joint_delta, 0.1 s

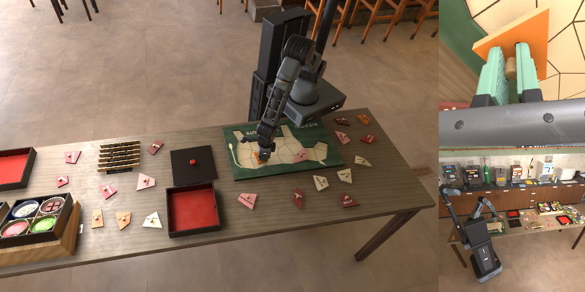R joints 66 40 116 1 24 58, 223 -362 55, 0 1 -100, -82 58 0, 12. Torso joints 564. Base. Camera 843 -962 1148, -55 32 -77, 51 86 0

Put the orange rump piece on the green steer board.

R507528488491481511488 B500500500
